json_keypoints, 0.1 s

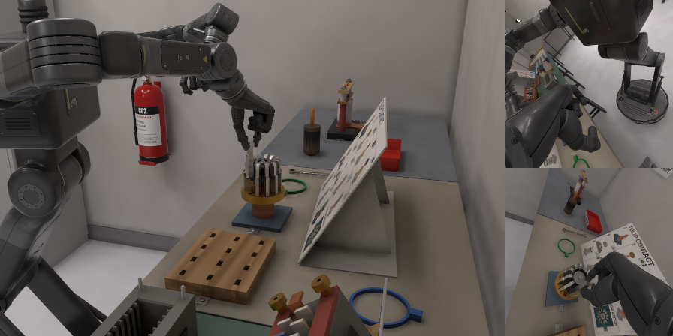R 499 -116 1101, 1 1 -100, 70 71 2, 4, tips 15 34 124, 16 60 125, 7 45 63, -10 43 56, -22 42 51. L 339 171 1152, 0 0 -100, 51 86 0, 30, tips 16 -16 107, 16 -78 108, 6 -43 74, -10 -40 66, -21 -39 59. Base. Camera 554 -1136 1430, -5 93 -36, 100 5 -1
{"right": {"points": [497.2, -117.2, 1220.9, 490.2, -124.3, 1100.7, 506.9, -107.2, 1101.1], "thumb": [14.9, 33.9, 124.0], "index": [15.5, 60.4, 125.1], "middle": [6.6, 45.2, 62.6], "ring": [-9.7, 43.0, 55.8], "little": [-22.0, 41.9, 51.2]}, "left": {"points": [338.7, 170.6, 1271.7, 351.4, 191.8, 1151.7, 326.0, 149.3, 1151.8], "thumb": [16.2, -16.3, 106.9], "index": [16.5, -78.1, 107.8], "middle": [6.1, -43.5, 74.0], "ring": [-9.7, -40.3, 66.1], "little": [-21.4, -38.9, 59.4]}, "base": [0.0, 0.0, 0.000]}

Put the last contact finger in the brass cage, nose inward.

{"right": {"points": [496.8, -116.7, 1211.9, 491.3, -122.3, 1091.7, 505.3, -108.1, 1092.0], "thumb": [16.2, 49.4, 118.6], "index": [17.9, 45.4, 119.6], "middle": [6.6, 44.7, 62.9], "ring": [-9.8, 42.4, 56.0], "little": [-21.5, 41.2, 51.4]}, "left": {"points": [338.5, 170.6, 1271.8, 351.2, 191.9, 1151.8, 325.7, 149.2, 1151.8], "thumb": [16.2, -16.1, 106.9], "index": [16.5, -78.2, 107.8], "middle": [6.1, -43.4, 73.2], "ring": [-9.7, -40.3, 66.2], "little": [-21.5, -38.9, 59.8]}, "base": [0.1, 0.0, 0.000]}
